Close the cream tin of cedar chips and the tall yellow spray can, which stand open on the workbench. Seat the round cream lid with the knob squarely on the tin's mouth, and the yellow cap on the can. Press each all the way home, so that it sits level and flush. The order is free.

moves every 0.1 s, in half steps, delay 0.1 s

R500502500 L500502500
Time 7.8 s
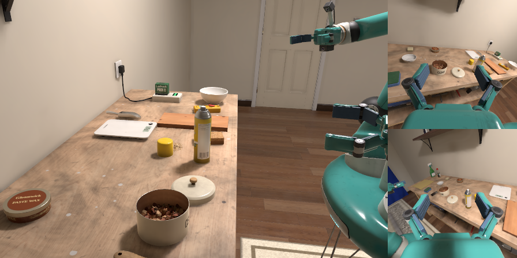C522 R585527501414507450451512586096e686508481 L558549373412507546544481588096e650501385

R484502504502498498500
R456504509506496494500
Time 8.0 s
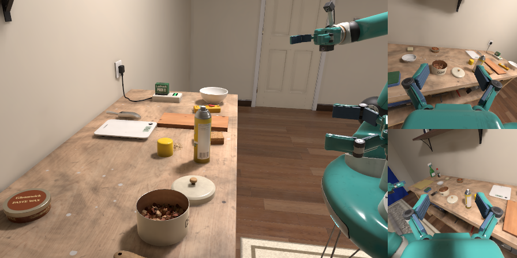C522 R584527501414508449450512586096e686508483 L558549373412507546544481588096e650501385

R426506516512494488500
R403504520516492484500
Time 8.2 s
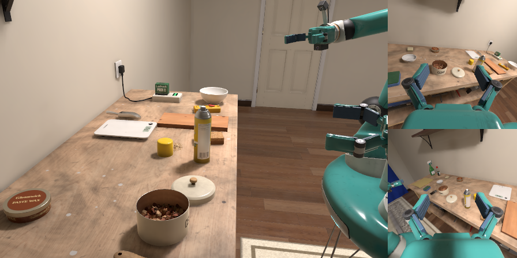C522 R577527502416513448449510585096e685507494 L558548373412507546545482588096e650501385

R393504521518490484500
R389504521518490484500
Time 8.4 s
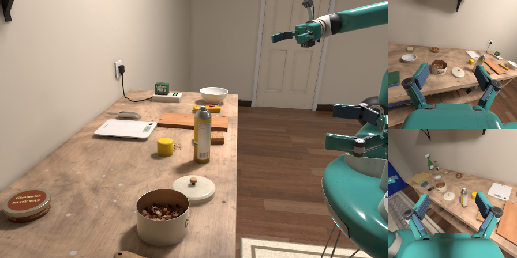C522 R565527505419522445446508584096e677505506 L558548373412507546545482588096e650501385

R389504521516490484500
R389504523516492484500
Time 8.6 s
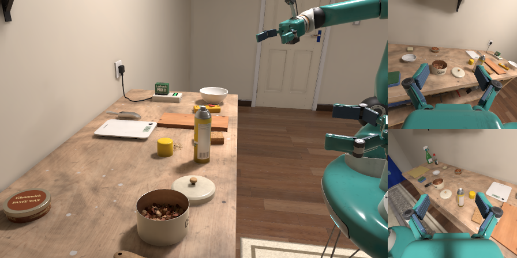C522 R554527507423530444443506582096e665504514 L558548373412507546544482588096e650501385

R389506523518492484500
R389506521518490484500
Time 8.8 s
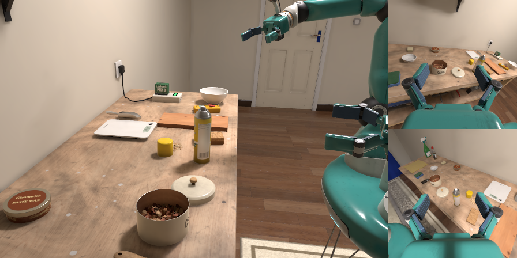C522 R542528509427539444440504580096e652505519 L558548373412507546544482588096e650501385

R389512519518490484500
R390522517518492484500
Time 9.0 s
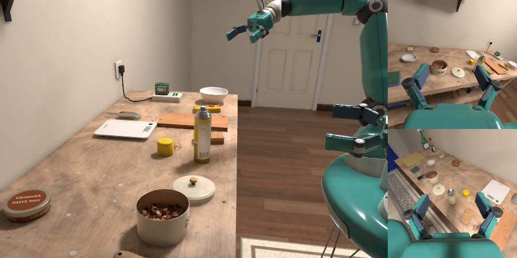C522 R530528511432547443437502577096e638507522 L558548373412507546544482588096e650501385

R394534511516492484500
R398546505516492484496
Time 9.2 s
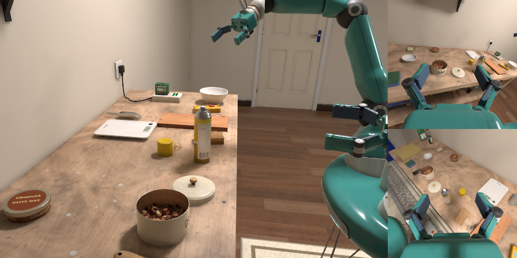C522 R518532513438555444434502575096e622511524 L558549373412507546544482588096e650501385

R406560500516492486500
R416572492514492488494
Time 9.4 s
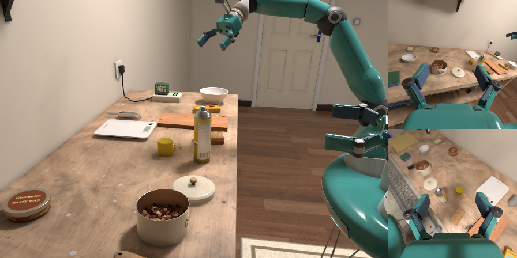C522 R508538513443562446432501573092e608518524 L558549373412507546544481588096e650501385

R426582486512494490500
R438590482510496492500
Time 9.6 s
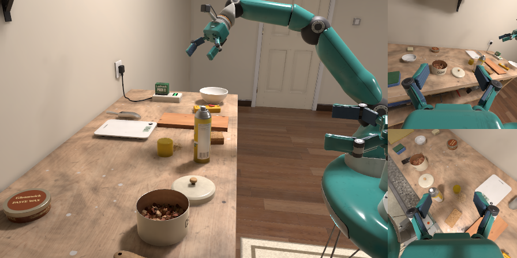C522 R499547511447567447430501571090e597526522 L558549373412507546544481588096e650501385

R449596477508496494500
R459602473506496496496
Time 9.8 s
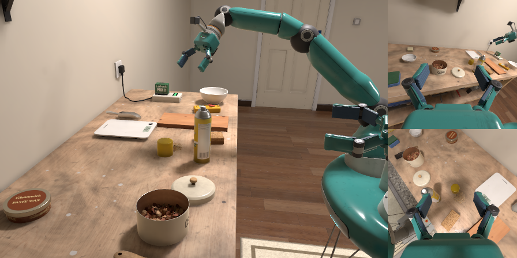C522 R494557509450570449428500570090e591531521 L558549373412507546544481588096e650501385

R463604471506498496500
R465604471506498494497
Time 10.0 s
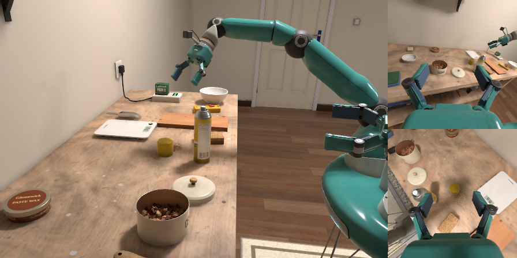C522 R489568506452572449428500569086e587535520 L558549373412507546544482588096e650501385

R465604471506496494500
R465604471506496494500
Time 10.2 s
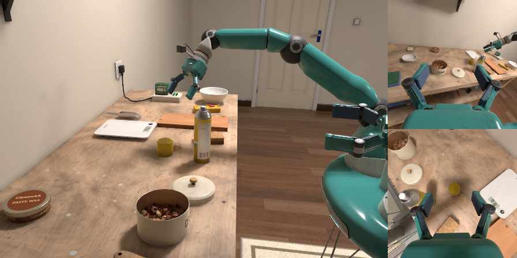C522 R485579503455574450427501568083e582541518 L558549373412507546544481588096e650501385

R467600473506498496500
R471594473506498496497
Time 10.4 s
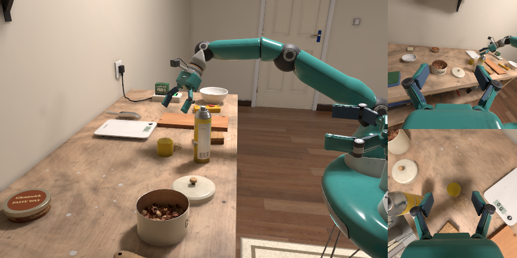C522 R482590500457576452426501567083e578547516 L558549373412507546544481588096e650501385

R475578477506498496500
R480556484504498498500
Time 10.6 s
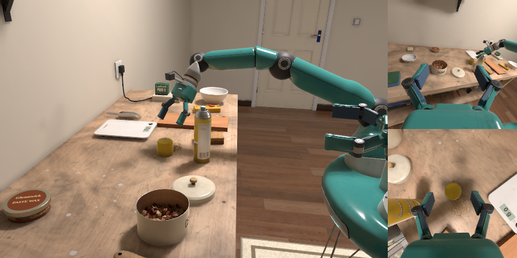C522 R479599497459578453425500566080e574554513 L558549373412507546544481588096e650501385

R490532492
R498512498
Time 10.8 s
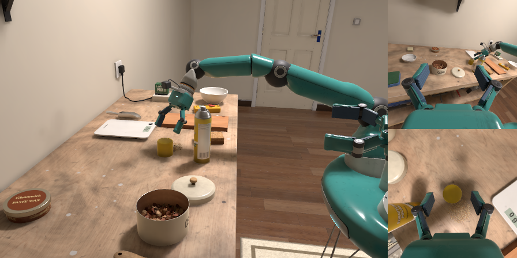C522 R477603496459578453425500566080e572558512 L557549373412507546544481588096e650501385

hold
hold
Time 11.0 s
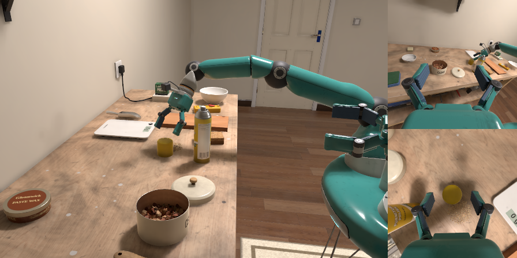C522 R477603496459578453425500566080e572558512 L558548373412507546544482588096e650501385

R500504500
R498522494
R496540490500500500496
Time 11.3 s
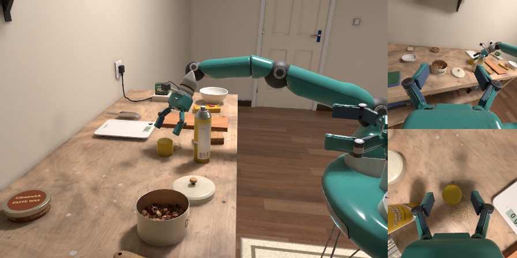C522 R477603496459578453425500566080e572558512 L558549373412507546544481588096e650501385

R496552488
R494554490500500500492
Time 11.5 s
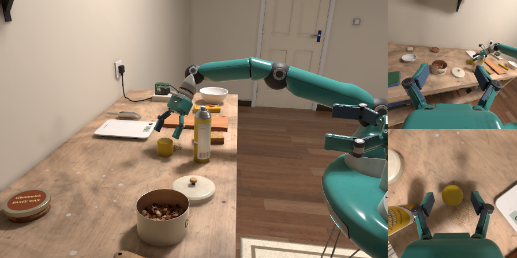C522 R476608495459578453425500566078e571560512 L558549373412507546544481588096e650501385

R496548494
R498538496500500500478
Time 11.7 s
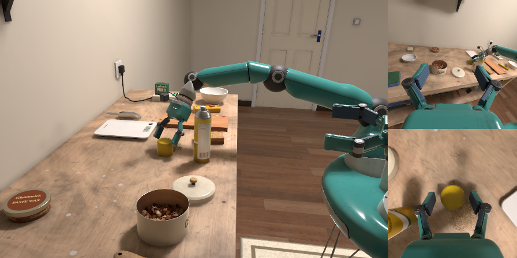C522 R476614494459578453425500566072e570563511 L558549373412507546544481588096e650501385

R500522498
R502510500
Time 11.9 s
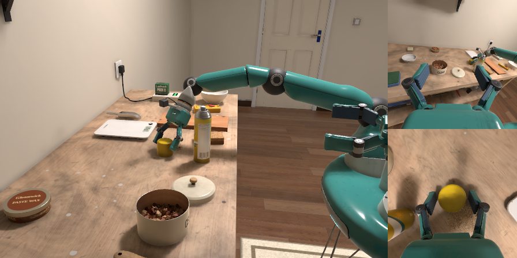C522 R475618493459578453425500566061e570564511 L558549373412507546544481588096e650501385

hold
hold
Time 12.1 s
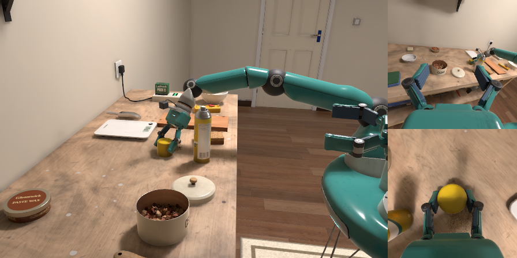C522 R476618493459578453425500566054e570564512 L558548373412507546544482588096e650501385

hold
hold
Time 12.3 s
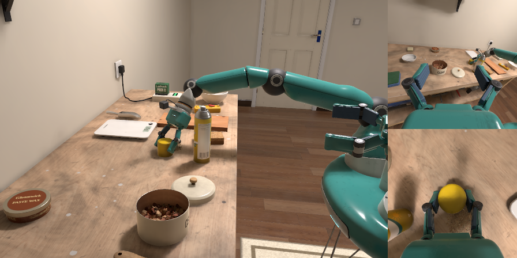C522 R476618494459578453425500566053e570564512 L558549373412507546544482588096e650501385

hold
hold
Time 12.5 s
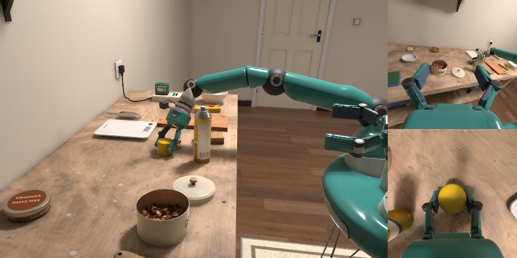C522 R476618494459578453425500566053e570564512 L558549373412507546544481588096e650501385

hold
hold
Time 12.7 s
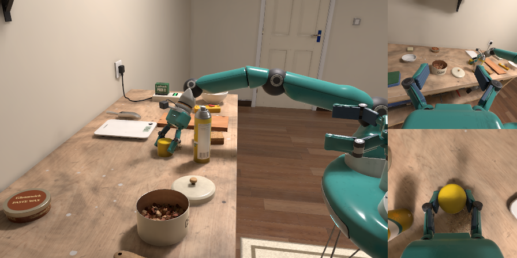C522 R476618494459578453425500566053e570564512 L558549373412507546544481588096e650501385

hold
hold
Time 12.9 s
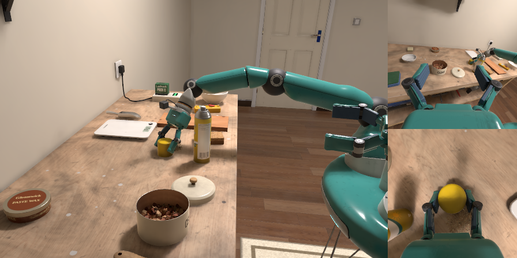C522 R476618494459578453425500566053e570564512 L558549373412507546544481588096e650501385

hold
hold
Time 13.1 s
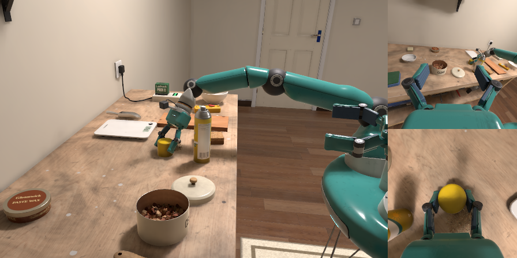C522 R476618494459578453425500566053e570564512 L558549373412507546544481588096e650501385

hold
hold
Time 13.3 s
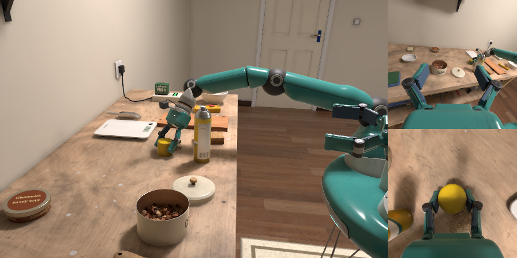C522 R476618494459578453425500566053e570564512 L558549373412507546544481588096e650501385

hold
hold
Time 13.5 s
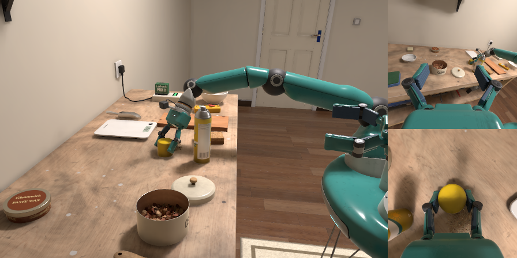C522 R476618494459578453425500566053e570564512 L558549373412507546544481588096e650501385

hold
hold
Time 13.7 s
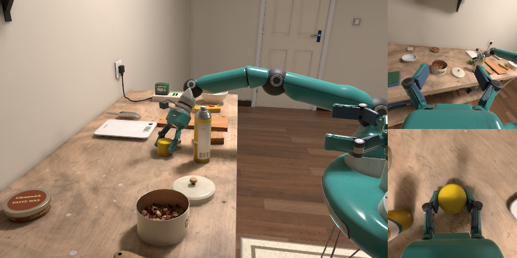C522 R476618494459578453425500566053e570564512 L558549373412507546544481588096e650501385

hold
R500476500
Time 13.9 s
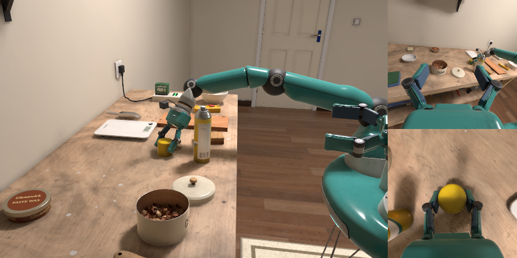C522 R476618494459578453425500566053e570564512 L558549373412507546544481588096e650501385

R500446500
R502416498
